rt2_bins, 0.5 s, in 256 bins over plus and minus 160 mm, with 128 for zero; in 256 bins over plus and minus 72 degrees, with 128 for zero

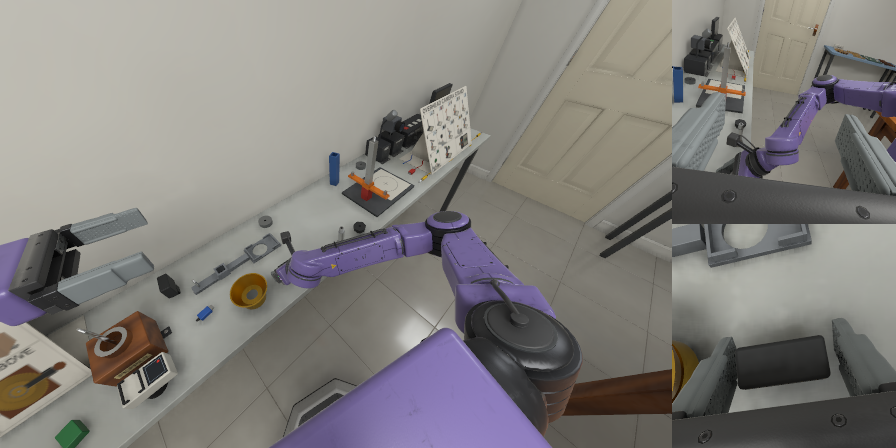R 513 -75 37, 61 14 -78, 22 -98 0, 78. L 410 114 417, 12 -99 -7, -99 -13 8, 94. Base. Camera 119 -37 659, 58 -31 -75, -48 -88 0

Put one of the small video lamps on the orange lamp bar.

0 128 128 128 128 128 128 119 128 128 128 128 128 128 0 128 128 128
